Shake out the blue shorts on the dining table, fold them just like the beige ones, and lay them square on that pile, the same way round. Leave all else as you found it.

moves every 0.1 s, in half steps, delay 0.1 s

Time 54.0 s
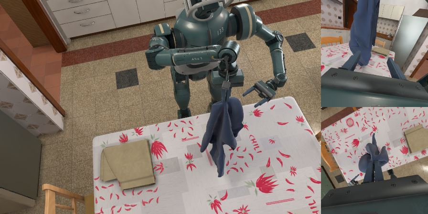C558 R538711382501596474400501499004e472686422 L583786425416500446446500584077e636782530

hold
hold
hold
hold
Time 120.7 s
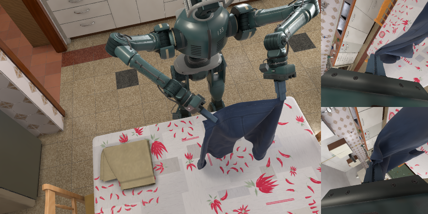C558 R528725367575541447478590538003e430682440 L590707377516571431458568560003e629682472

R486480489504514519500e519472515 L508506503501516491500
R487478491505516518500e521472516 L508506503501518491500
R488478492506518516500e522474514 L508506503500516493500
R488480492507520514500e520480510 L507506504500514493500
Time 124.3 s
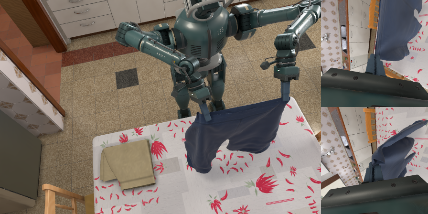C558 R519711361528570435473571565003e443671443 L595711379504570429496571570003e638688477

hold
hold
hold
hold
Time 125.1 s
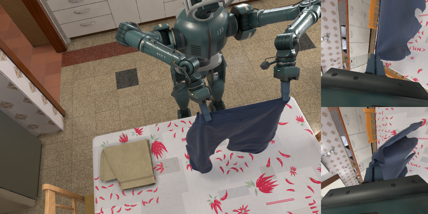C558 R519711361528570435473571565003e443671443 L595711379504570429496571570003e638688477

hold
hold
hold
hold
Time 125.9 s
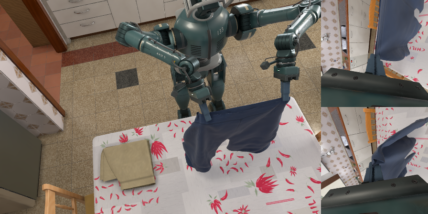C558 R519711361528570435473571565003e443671443 L595711379504570429496571570003e638688477

hold
hold
hold
R506450480499500502500e507514478 L505452482
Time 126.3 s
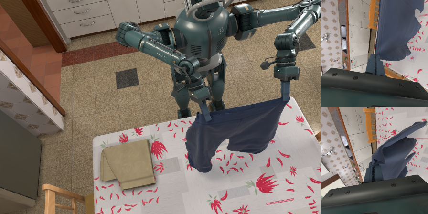C558 R519711361528570435473571565003e443671443 L595711379504570429496571570003e638688477

R510402462e524520463 L507404459
R509396453e543508470 L507392452
R506422461e544498483 L508418462
R500500504e496498502 L501498506
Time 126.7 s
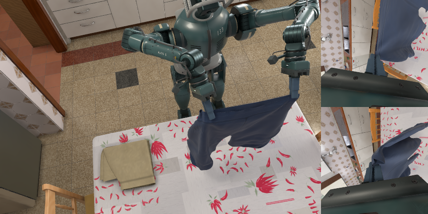C558 R522693354528571435472570565003e449673437 L595693371503571430496570571003e630683472

R491580547e446506517 L490582548
R486618567e426524512 L484620568
R487616565 L481618566
R491580540 L488582540
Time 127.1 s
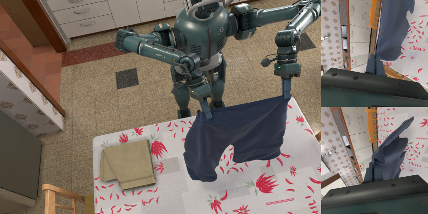C558 R520710363528570434472572564003e441675438 L594710380504570429496571570003e636686476

R499532509 L499534509
R507460471 L508462472
R511400443 L514400442e457470470
R510374433 L517372430e438460460
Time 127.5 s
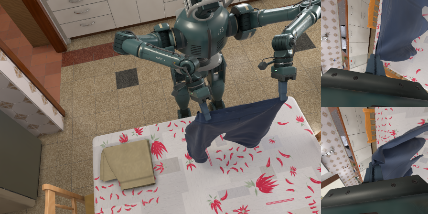C558 R520710362528570435472571565003e439677438 L594711379504570429496571570003e639689477

R511382438 L516378439e434464458
R508420465 L510418466
R500472496 L503472495
R492542531 L495542530
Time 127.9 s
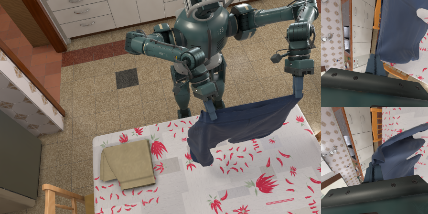C558 R523690352528571435472571565003e452675434 L596690369503571430496570571003e627681469

R486596555e435508523 L488598556e560526543
R485618564e434510524 L486620567e561532546
R486612562e449514517 L485614564e550530537
R491578540e469516504 L491580540e529522521
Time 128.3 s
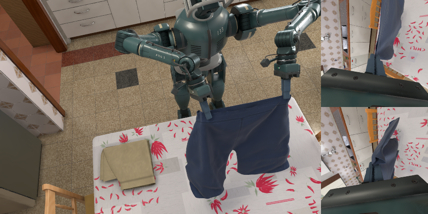C558 R519710363528570434472572564003e441676438 L594710380504570429496571570003e636686476

R499532509e489516491 L497532508
R507460471e516508482 L507460471
R511400443e544492480 L514400442
R513374432e564482482 L517372433
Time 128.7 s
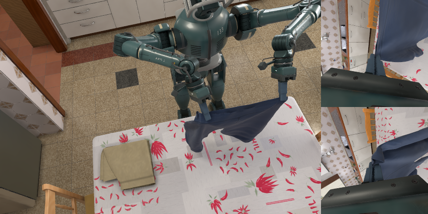C558 R520711362528571435472571565003e438679437 L594711379504570429496571570003e638688478

R513382439e572482484 L516378439
R507422464 L509420463
R500474493 L504476493
R493550522 L496552524
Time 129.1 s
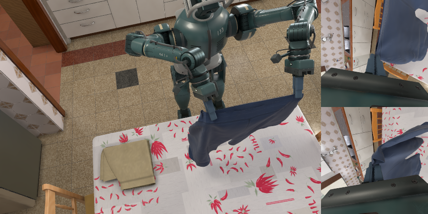C558 R522691352528571435472571565003e451676433 L596690369503571430496570571003e626681469

R489612543e436516511 L490614546e562530537
R489638550e436520511 L488640552e562538537
R493602541e461518506 L490604541e541530524
R497546519e484508502 L495546518e517514511
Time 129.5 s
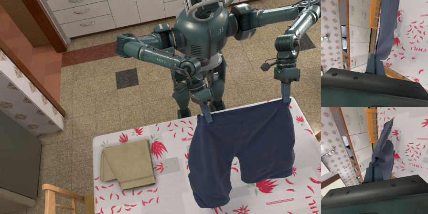C558 R520714360528570434472571564003e441679435 L594713378504570429496571570003e636687475

L500508504e503502502
hold
hold
L500498500
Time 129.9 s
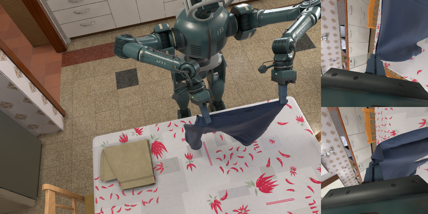C558 R520716361528570435472571565003e439680435 L594716379504570429496571570003e638689476

hold
hold
hold
R499500502
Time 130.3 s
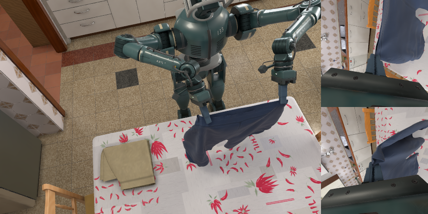C558 R520716361528570435472571565003e439680435 L594716379504570429496571570003e638689476

hold
hold
hold
hold
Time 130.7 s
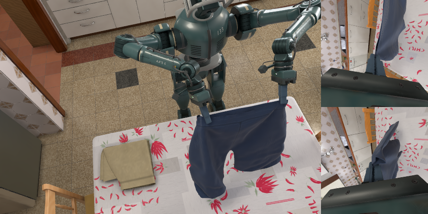C558 R520716361528570435472571565003e439680435 L594716379504570429496571570003e638689476

hold
hold
hold
hold
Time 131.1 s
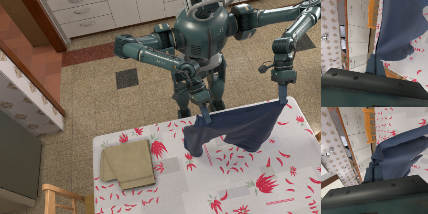C558 R520716361528570435472571565003e439680435 L594716379504570429496571570003e638689476

hold
hold
hold
hold
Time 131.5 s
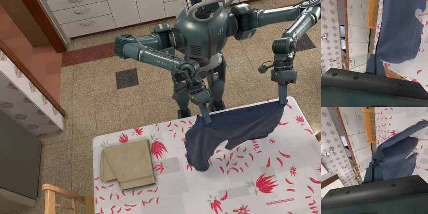C558 R520716361528570435472571565003e439680435 L594716379504570429496571570003e638689476

hold
hold
hold
hold
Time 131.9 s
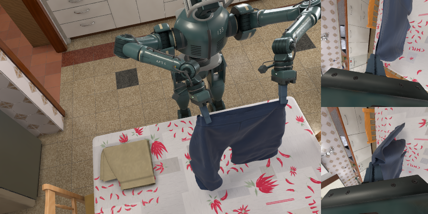C558 R520716361528570435472571565003e439680435 L594716379504570429496571570003e638689476

hold
hold
hold
hold
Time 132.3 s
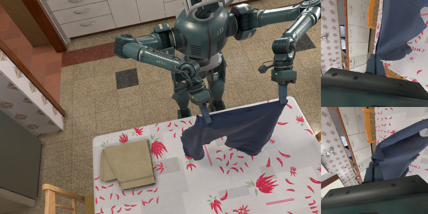C558 R520716361528570435472571565003e439680435 L594716379504570429496571570003e638689476

hold
hold
hold
hold
